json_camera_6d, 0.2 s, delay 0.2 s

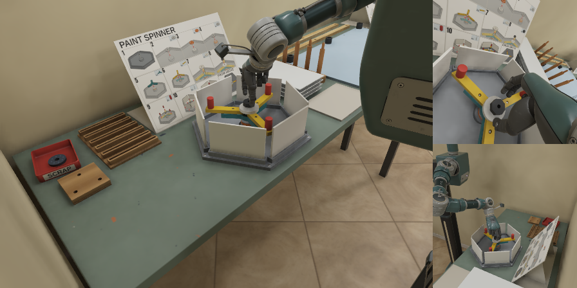R 97 -139 867, 3 80 60, -7 -59 80, 51, tips 15 13 124, 24 80 125, 7 80 125, -10 40 65, -22 39 59. Base. Camera 529, -5 -80 -60
{"arm": {"position": [0.097, -0.139, 0.867], "rotation": [-0.997, 0.066, -0.036, -0.068, -0.595, 0.801], "gripper": 0.051, "thumb": [0.015, 0.013, 0.124], "index": [0.024, 0.080, 0.125], "middle": [0.007, 0.080, 0.125], "ring": [-0.010, 0.040, 0.065], "little": [-0.022, 0.039, 0.059]}, "base": [0.000, 0.000, 0.000]}

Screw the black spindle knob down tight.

{"arm": {"position": [0.106, -0.181, 0.811], "rotation": [-0.997, 0.068, -0.027, -0.062, -0.590, 0.805], "gripper": 0.051, "thumb": [0.014, 0.013, 0.124], "index": [0.024, 0.080, 0.126], "middle": [0.007, 0.080, 0.125], "ring": [-0.010, 0.040, 0.065], "little": [-0.021, 0.039, 0.059]}, "base": [0.000, 0.000, 0.000]}
